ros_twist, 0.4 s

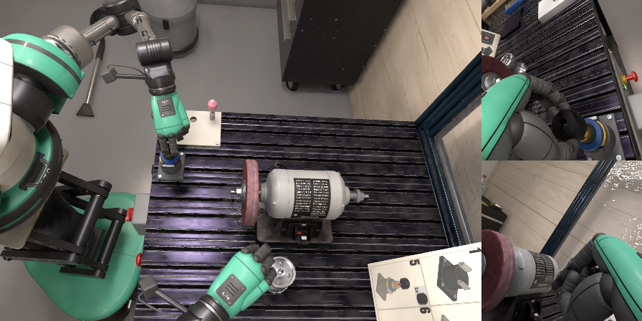R 622 -83 230, 32 62 -71, 42 58 70, 0, tips 21 44 80, 17 48 125, 6 44 75, -10 40 66, -22 39 60. L 369 157 141, -1 0 -100, -48 88 0, 35, tips 15 -22 124, 24 -72 126, 6 -72 125, -10 -43 56, -22 -42 51. Base. Camera 570 -249 893, -2 47 -88, 98 19 8

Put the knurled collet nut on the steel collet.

right_twist: {linear: {x: 0.000, y: 0.000, z: 0.000}, angular: {x: 0.00, y: 0.00, z: 0.00}}
right_gripper: {position: 0.000}
right_thumb: {thumb_x: 0.000, thumb_y: 0.000, thumb_z: 0.000}
right_index: {index_x: 0.000, index_y: 0.000, index_z: 0.000}
right_middle: {middle_x: 0.000, middle_y: 0.000, middle_z: 0.000}
right_ring: {ring_x: 0.000, ring_y: 0.000, ring_z: 0.000}
right_little: {little_x: 0.000, little_y: 0.000, little_z: 0.000}
left_twist: {linear: {x: -0.003, y: 0.001, z: -0.007}, angular: {x: 0.00, y: 0.00, z: 0.00}}
left_gripper: {position: 0.021}
left_thumb: {thumb_x: 0.000, thumb_y: 0.000, thumb_z: 0.000}
left_index: {index_x: 0.000, index_y: 0.000, index_z: 0.000}
left_middle: {middle_x: 0.000, middle_y: 0.000, middle_z: 0.000}
left_ring: {ring_x: 0.000, ring_y: 0.000, ring_z: 0.000}
left_little: {little_x: 0.000, little_y: 0.000, little_z: 0.000}
cmd_vel: {linear: {x: 0.000, y: 0.000}, angular: {z: 0.000}}
